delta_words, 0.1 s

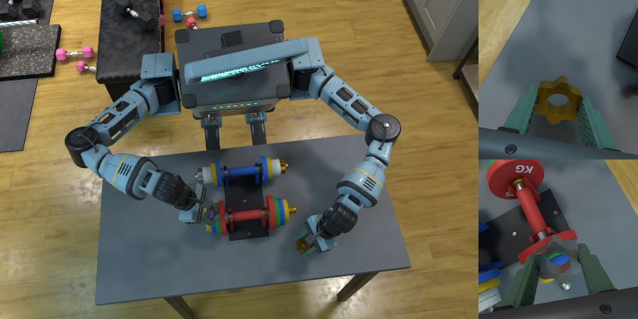R -116 1155 454, 47 88 -1, -13 6 -99, 45. L 182 1297 398, -44 89 -13, -37 -5 93, 45. Base. Camera 2151, -2 87 49, 100 2 0

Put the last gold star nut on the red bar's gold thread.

R left 16 down 8 away 3 ccw 1 tipright 9 close 10 L right 8 up 5 away 15 tipnear 2 cw 2 tipleft 9 close 10
